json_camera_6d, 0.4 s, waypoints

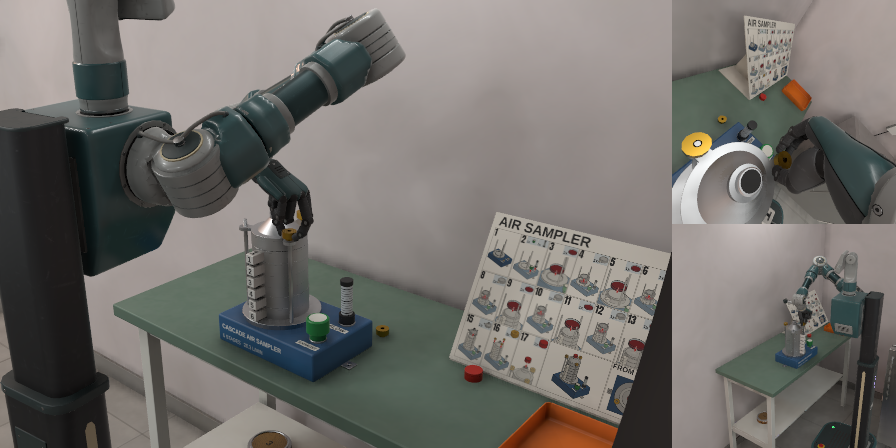R -87 12 1431, 0 94 35, 87 18 -47, 19, tips 15 31 124, 23 64 125, 6 67 125, -10 43 56, -22 42 51. Base. Camera 772, -1 -94 -35
{"arm": {"position": [-0.087, 0.012, 1.431], "rotation": [0.500, -0.297, 0.814, 0.866, 0.177, -0.468], "gripper": 0.019, "thumb": [0.015, 0.031, 0.124], "index": [0.023, 0.064, 0.125], "middle": [0.006, 0.067, 0.125], "ring": [-0.010, 0.043, 0.056], "little": [-0.022, 0.042, 0.051]}, "base": [0.000, 0.000, 0.000]}

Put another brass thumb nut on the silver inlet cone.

{"arm": {"position": [-0.087, 0.012, 1.432], "rotation": [0.782, -0.224, 0.581, 0.623, 0.276, -0.732], "gripper": 0.005, "thumb": [0.017, 0.055, 0.115], "index": [0.022, 0.055, 0.122], "middle": [0.006, 0.052, 0.119], "ring": [-0.010, 0.043, 0.056], "little": [-0.021, 0.040, 0.052]}, "base": [0.000, 0.000, 0.000]}
